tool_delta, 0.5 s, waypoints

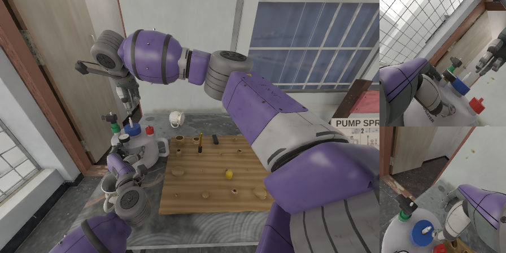R -231 198 473, 0 100 1, -21 -1 98, 53, tips 15 13 124, 24 81 125, 6 81 125, -10 40 66. L -215 311 375, 8 12 99, 97 21 -10, 41, tips 18 -9 124, 15 -86 126, 6 -44 74, -10 -40 66. Base. Head -48 31. Camera 442, 0 51 86, 100 0 0

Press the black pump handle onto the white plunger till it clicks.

R399501545501501458500t500500500i500499500m500500500r500500500 L497499501500499499501t497501500i498501500m500500500r500500500 E500500
